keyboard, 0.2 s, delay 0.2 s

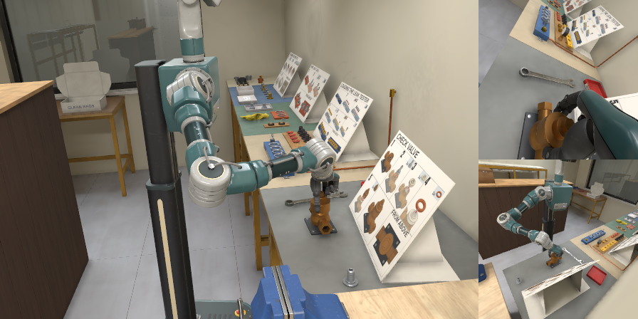R 210 601 1214, 0 100 0, 32 0 95, 56, tips 15 11 124, 24 81 126, 6 83 126, -10 40 66, -21 39 60. Base. Camera 684, -2 34 94, 100 6 0

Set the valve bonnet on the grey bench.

> x18 thumb -1 2 0 index 0 -2 0 middle 0 -2 0 ring 0 0 -2 little 0 1 -2
